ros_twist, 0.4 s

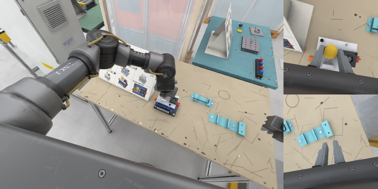R 437 -462 1042, 35 -15 -92, -40 -92 0, 14. L 570 -13 978, 41 -10 -91, -24 -97 -1, 34. Base. Head 14 55. Camera 120 18 1579, 55 14 -82, 25 -97 0

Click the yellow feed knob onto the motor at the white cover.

right_twist: {linear: {x: 0.000, y: 0.000, z: 0.000}, angular: {x: 0.00, y: 0.00, z: 0.00}}
right_gripper: {position: 0.014}
left_twist: {linear: {x: -0.001, y: -0.001, z: -0.030}, angular: {x: 0.00, y: 0.00, z: 0.00}}
left_gripper: {position: 0.000}
cmd_vel: {linear: {x: 0.000, y: 0.000}, angular: {z: 0.000}}
head: {pan: 0.00, tilt: 0.00}
